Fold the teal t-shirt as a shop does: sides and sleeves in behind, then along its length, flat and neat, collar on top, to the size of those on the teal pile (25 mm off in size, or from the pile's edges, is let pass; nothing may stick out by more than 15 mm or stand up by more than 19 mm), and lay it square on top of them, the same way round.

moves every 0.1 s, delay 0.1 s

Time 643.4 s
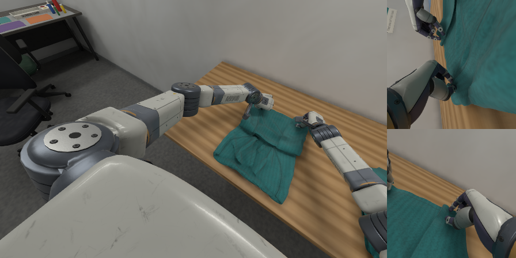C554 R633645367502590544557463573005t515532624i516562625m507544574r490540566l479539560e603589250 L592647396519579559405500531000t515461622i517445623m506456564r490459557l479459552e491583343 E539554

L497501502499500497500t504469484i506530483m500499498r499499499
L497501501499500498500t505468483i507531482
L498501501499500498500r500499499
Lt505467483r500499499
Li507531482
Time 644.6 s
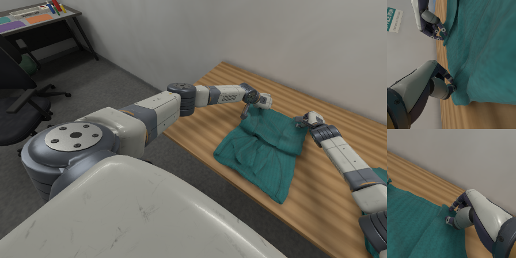C554 R633645367502590544557463573005t515532624i516562625m507544574r490540566l479539560e603589250 L591645395522579558405504531000t515462623i517446624m507455562r490457556l478458551e488583344 E539554

L502492498t505465481i507533480
L501493498
L501493498
L501493499
hold
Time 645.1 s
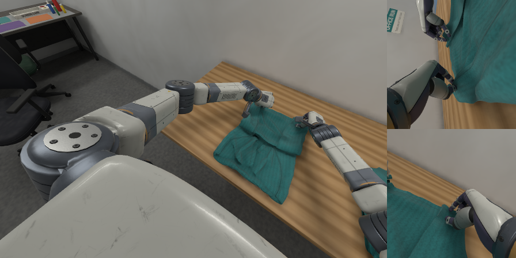C554 R633645367502590544557463573006t515532624i516562625m507544574r490540566l479539560e603589250 L592642395522579558405504531000t515462623i517446624m507455562r490457556l478458551e487582345 E539554

hold
hold
L503498499
L505496497
L507495496
L506495496
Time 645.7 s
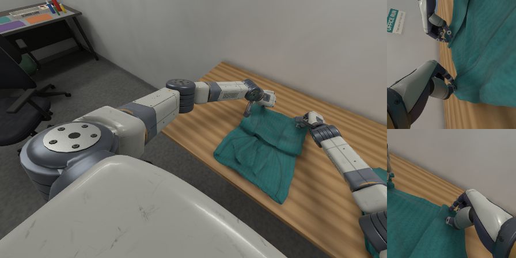C554 R633645367502590544557463573006t515532624i516562625m507544574r490540566l479539560e603589250 L594640394522579558405504531000t515462623i517446624m507455562r490457556l478458551e488581345 E539554

L506495496
L506495496
L507495496
L506495497
L504497498
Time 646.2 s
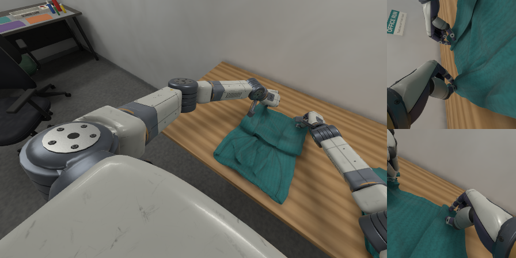C554 R633645367502590544557463573006t515532624i516562625m507544574r490540566l479539560e603589250 L597637392522579558405504531000t515462623i517446624m507455562r490457556l478458551e490580345 E539554

Rt499500500
hold
hold
hold
Rt500500501
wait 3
Rt500499500 L498503502500500501500
L496506503e500498501
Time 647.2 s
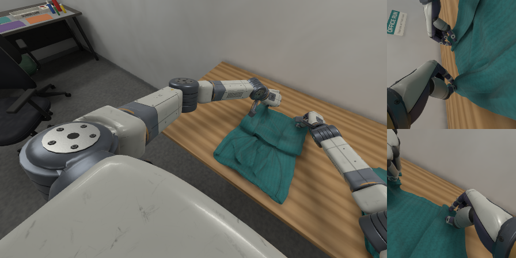C554 R633645367502590544557463573005t515533625i516562625m507544574r490540566l479539560e603589250 L597637392522579558405504531000t515462623i517446624m507455562r490457556l478458551e490580344 E539554

Rt500499499 L495508503500500501500
L495507503501500501500
L495507503501500502500
L495508503
L495508503
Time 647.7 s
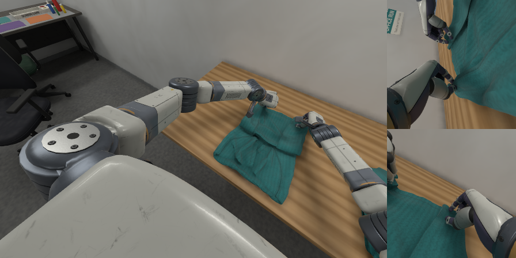C554 R633645367502590544557463573005t515532624i516562625m507544574r490540566l479539560e603589250 L594641393520579558405502531000t515462623i517446624m507455562r490457556l478458551e490580344 E539554

L495508503500500501500
L494507504
L495507503500500501500t505465482
L496505502t504473488i505524487m500500502r500501502l500501501
L498502502t501491497i501507497m500501507r500501504l501502505
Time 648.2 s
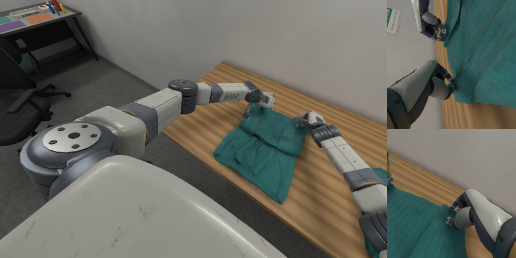C554 R633645367502590544557463573005t515532624i516562625m507544574r490540566l479539560e603589250 L592645395519579558405500531000t515462623i517446624m507455562r490457556l478458551e489582344 E539554

Lt500505501i499494501m500500507r500503507l501502507
L498500501t500507501i499492501m500501509r500502508l501501506
Rt500499501 Lt500508501i499491501r500501505
L498500501r500500502l500500502
L499500501r500500501
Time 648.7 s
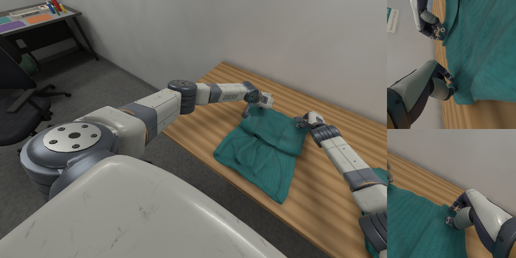C554 R633645367502590544557463573006t515532624i516562625m507544574r490540566l479539560e603589250 L591645395519579558405500531007t515469624i516438625m507457573r490460565l479461558e488582344 E539554

L498500501i499500500r500500501
L498500500l500500501
L497500501
hold
L498501501
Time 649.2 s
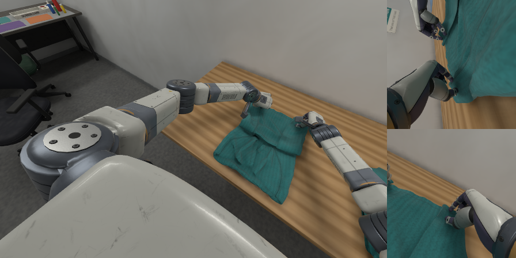C554 R633645367502590544557463573006t515532625i516562625m507544574r490540566l479539560e603589250 L590645396519579558405500531009t515470625i515437626m507457574r490460566l478461560e487582345 E539554

hold
L499500500
Rt500499499
hold
hold
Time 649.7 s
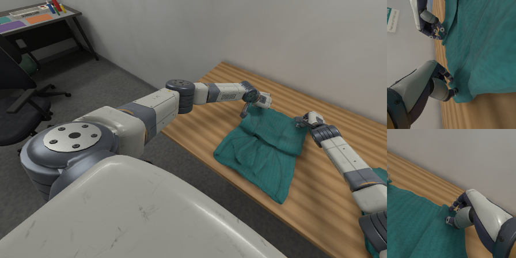C554 R633645367502590544557463573006t515532624i516562625m507544574r490540566l479539560e603589250 L589645396519579558405500531009t515470625i515437626m507457574r490460566l478461560e487582345 E539554

Lt500508500i500491500
L501499500500500499500
L502499500500500498500i500493500
Rt500500501 L502499499
L502499499499500498500
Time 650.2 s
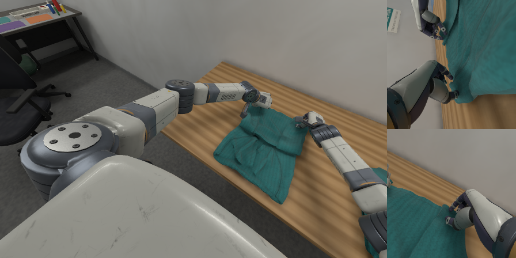C554 R633645367502590544557463573006t515532624i516562625m507544574r490540566l479539560e603589250 L590644396521579558405502531020t515478625i515428626m507457574r490460566l478461560e487582345 E539554

Rt499500501
L501499499499500498500
L501500499
L501502500500500500500
L500503501501500502500
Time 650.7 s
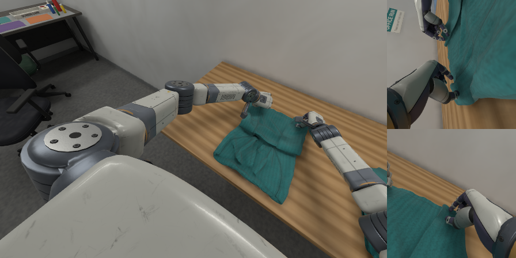C554 R633645367502590544557463573005t515532625i516562625m507544574r490540566l479539560e603589250 L591644395522579557405504531021t515478625i515428626m507457574r490460566l478461560e487583345 E539554

L500504500501500503500
L500504500501500504500
L500505500
Rt500499500 L500504500501500502500
L500503500
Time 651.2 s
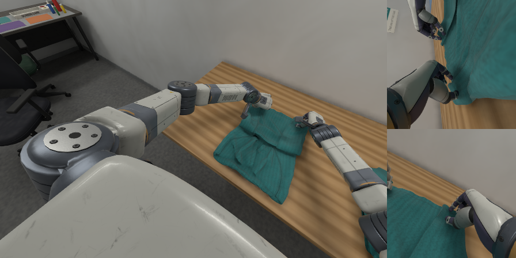C554 R633645367502590544557463573005t515532625i516562625m507544574r490540566l479539560e603589250 L590646395519579559405499531021t515478625i515428626m507457574r490460566l478461560e489582344 E539554

L500502500
hold
Lt500498500i500501500
L499501501t501493499i501506499r500500499l501500499
L498501501t501487497i501512497m500500497r500500497l501500497
L497501501t502479494i502520494
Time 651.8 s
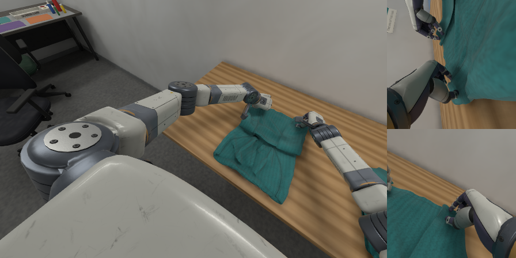C554 R633645367502590544557463573005t515532625i516562625m507544574r490540566l479539560e603589250 L590647396518579559405499531012t515472624i516434624m507457573r490460565l479461559e489583344 E539554

L497500501499500498500t503474491i503524491m500500497r500500497l500500497
L497500501499500497500t503478492i504521492m500500497r500500497l500500498
Rt500499499 L497499501498500495500t503481493i503517493m500500497l501500498
L497500501498500494500t502483493m500500497r500500497l501499498
L496501502498500493500t502480491i497519491m500500497l500499498
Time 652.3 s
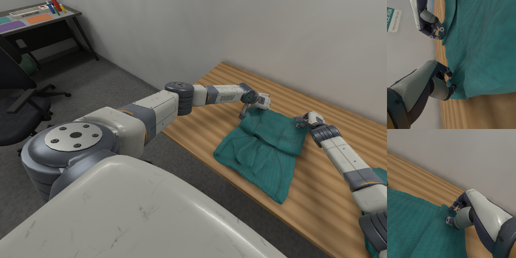C554 R633645367502590544557463573006t515532624i516562625m507544574r490540566l479539560e603589250 L589646396523579557405506531000t516459621i523446622m507457568r490460560l479460555e485584345 E539554

L496500501498500493500i498520490m500500497r500499497l500500498
L496499501497500493500t504477489i500524488m500500497l500500498
Rt500500501 L496499502497500493500t506473486i504527485l500499498
L496500502498500493500t507472486i505528484m500499498r499499499
L497500501499500493500t507471485i505529483r499499499
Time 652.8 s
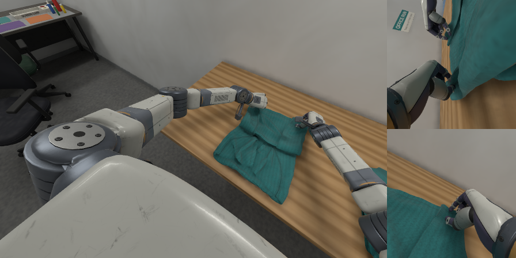C554 R633645367502590544557463573006t515532624i516562625m507544574r490540566l479539560e603589250 L587646396532578554406517530000t512459621i517446623m507456564r490459558l479459552e481588344 E539554

L497500501498500494500l500499499
L497500501498500495500m500499499r500499499
Rt499500500 L498501501499500496500t507471485
L498501501r500498499
L499500501500500499500i505530483
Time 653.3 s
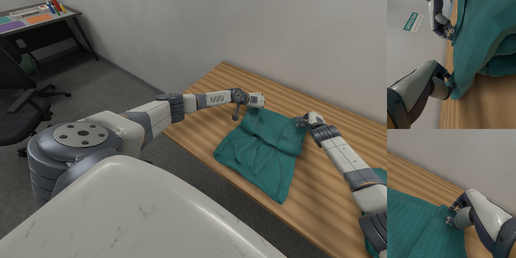C554 R633645367502590544557463573005t515532624i516562625m507544574r490540566l479539560e603589250 L586646397539576552408526530000t512458621i517445623m507455563r490458556l478458551e478593342 E539554

Lt508470484
Li506531482
hold
L500500500t508469483
L502498499500500501500
Rt499500500 L505496498500500502500
L506494497501500503500
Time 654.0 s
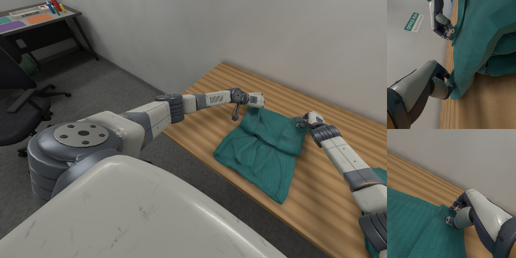C554 R633645367502590544557463573005t515532624i516562625m507544574r490540566l479539560e603589250 L587646397538576552408526530000t511459622i517446624m507455562r490457556l478458551e478592343 E539554

L506494496501500504500e504484508
L506493496501500504500
L506493497501500503500
L507494497501500503500i506531481
L506495497501500503500
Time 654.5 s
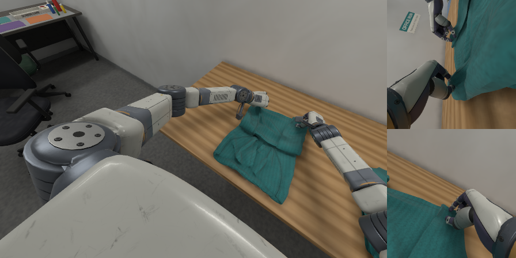C554 R633645367502590544557463573005t515533624i516562625m507544574r490540566l479539560e603589250 L589643395534577554407520530000t511458622i517446624m507455562r490457556l478458551e480586345 E539554

Rt499499500 L504497498
hold
Lt508469483
L500500500
Rt499499501
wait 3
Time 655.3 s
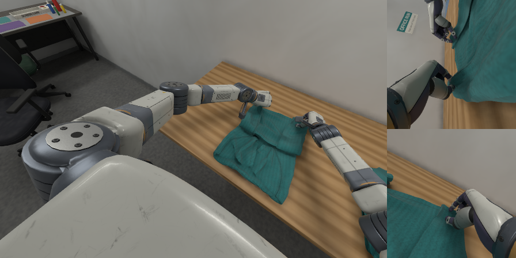C554 R633645367502590544557463573005t515532625i516562625m507544574r490540566l479539560e603589250 L591641394532578554406518530000t511458622i517447624m507455562r490457556l478458551e482584346 E539554

Rt500499500
L498501500t508473487i505527485m500501501r500501501l500501501
L497501501t506487495i502513494m500499504r500502504l500500503
L496502502t504504501i499498500m499501509r500502508l501502507
L496502502t504509503i498493502m499501510r500502508l501502507
Rt500499499 L496502502t505510503i497492502
Lt503508502r500500502l500501503
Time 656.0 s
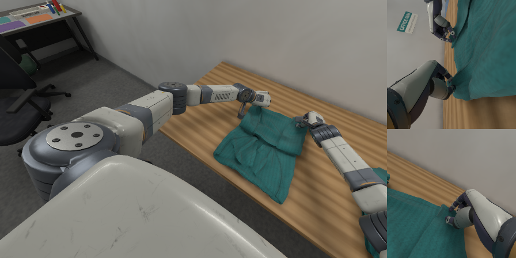C554 R633645367502590544557463573005t515533625i516562625m507544574r490540566l479539560e603589250 L589642395532578554406518530000t514464624i516442625m506456572r490460564l479460558e480585346 E539554

Lt501502500i500498500m500500501r500500501
Lt499499500r500500501
Li500501500
Rt500499501
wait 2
L500502500
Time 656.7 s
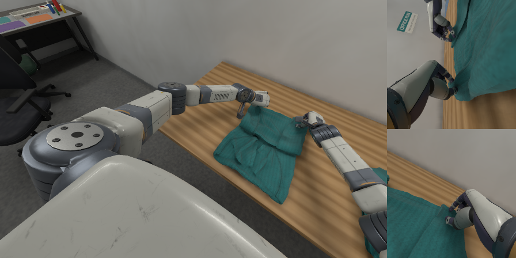C554 R633645367502590544557463573006t515532624i516562625m507544574r490540566l479539560e603589250 L589642395532578554406518530005t515467625i515439626m506456574r490460566l478461560e480585346 E539554

Lt500494500i501506500
L500502500
Lt500494500i501507500
Lt500494499i500507499
Lt500493500i501507499
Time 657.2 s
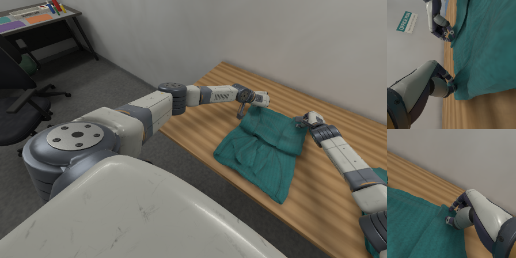C554 R633645367502590544557463573006t515532624i516562625m507544574r490540566l479539560e603589250 L589643395532578554406518530000t515462625i516445626m506456574r490460566l478461560e480585346 E539554

Lt500492499i501508498
Lt501493499i501504499
Lt502481493i503519493m500500499r500500499l501500498
Lt504467484i507533483m500500497r500500497l501500497
Lt505458476i507542474
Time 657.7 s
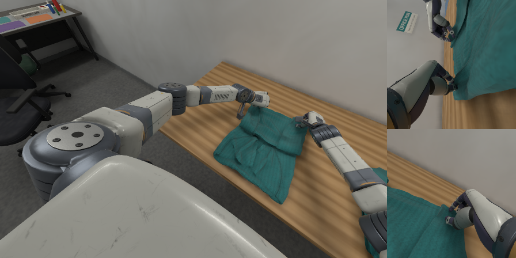C554 R633645367502590544557463573006t515532624i516562625m507544574r490540566l479539560e603589250 L589643395532578554406518530000t517461626i520447626m506456573r490460565l479461559e480585346 E539554

Lm500500497r500500497l501500497
Lm500500497r500500497
Lm500500497l501499498
Lm500500497r500500497l500500498
Lm500500497l500500498
Lm500500497r500499497l500500498
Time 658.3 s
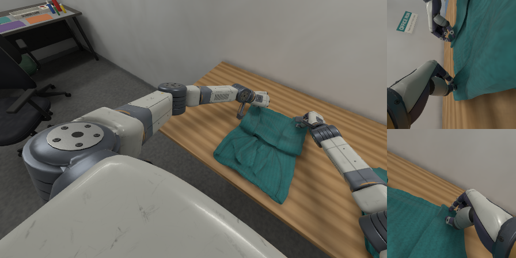C554 R633645367502590544557463573006t515532624i516562625m507544574r490540566l479539560e603589250 L589643395532578554406518530000t514461626i517447626m506456567r490460559l479461554e480585346 E539554

Lm500500497l500499498
L500501500m500500497r500499498
L501500500m500499498r500499498l500499499
L504499498l500499499
L506498497r499499499
L507498496r499499499l500499499
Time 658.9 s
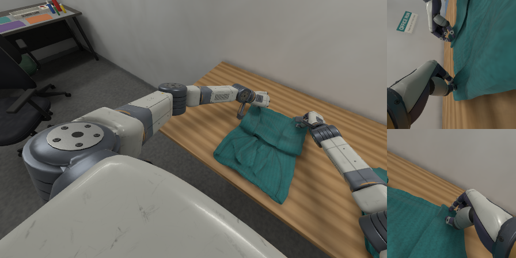C554 R633645367502590544557463573006t515532624i516562625m507544574r490540566l479539560e603589249 L590643395532578554406518530000t514461626i517447626m506455563r490459556l478459551e481585345 E539554

L507497497r499498499
L507497497
L506498497r500499500
L506498496
L506498496
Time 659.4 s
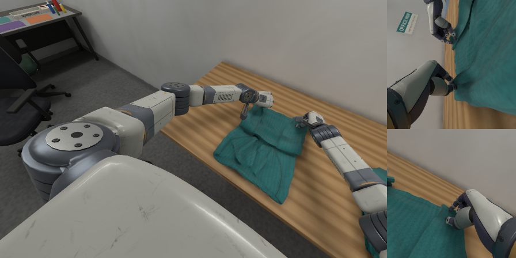C554 R633645367502590544557463573006t515532624i516562625m507544574r490540566l479539560e603589250 L593641393532578554406518530000t514461625i517447626m506455563r490457556l478458551e484584345 E539554

L506498497
L505499497
hold
hold
hold
